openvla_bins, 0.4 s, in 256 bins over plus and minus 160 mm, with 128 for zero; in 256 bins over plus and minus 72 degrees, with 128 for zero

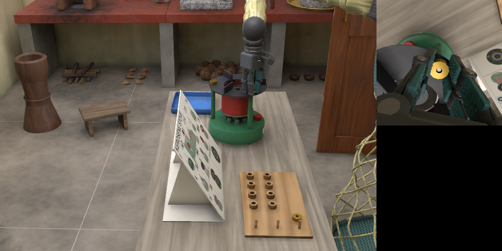R 239 -140 1766, 2 88 47, -73 34 -60, 24. Camera 943, -2 -88 -47

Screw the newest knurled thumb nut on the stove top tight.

128 128 129 128 128 128 80
